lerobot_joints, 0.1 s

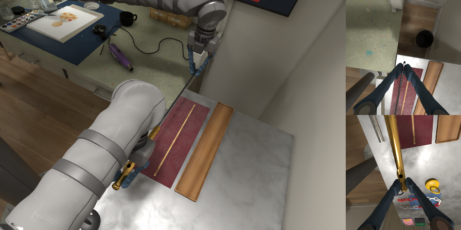R joints 81 21 -85 91 -142 131 134, 499 -86 925, -15 -17 -97, 92 -38 -8, 17. L joints 80 34 -74 52 -142 112 -133, 689 373 923, 2 5 -100, 92 -38 0, 4. Camera 583 -281 1445, 5 62 -78, 99 7 12
{"right_j1.pos": 80.5, "right_j2.pos": 21.1, "right_j3.pos": -84.6, "right_j4.pos": 90.6, "right_j5.pos": -141.7, "right_j6.pos": 131.2, "right_j7.pos": 133.8, "right_grip.pos": 13, "left_j1.pos": 79.5, "left_j2.pos": 34.3, "left_j3.pos": -74.2, "left_j4.pos": 51.7, "left_j5.pos": -142.4, "left_j6.pos": 112.2, "left_j7.pos": -133.3, "left_grip.pos": 3}

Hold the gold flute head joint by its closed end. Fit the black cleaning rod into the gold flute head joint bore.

{"right_j1.pos": 81.0, "right_j2.pos": 16.1, "right_j3.pos": -84.8, "right_j4.pos": 84.9, "right_j5.pos": -141.7, "right_j6.pos": 130.8, "right_j7.pos": 133.4, "right_grip.pos": 0, "left_j1.pos": 79.2, "left_j2.pos": 34.7, "left_j3.pos": -74.2, "left_j4.pos": 54.0, "left_j5.pos": -142.5, "left_j6.pos": 112.6, "left_j7.pos": -131.6, "left_grip.pos": 0}
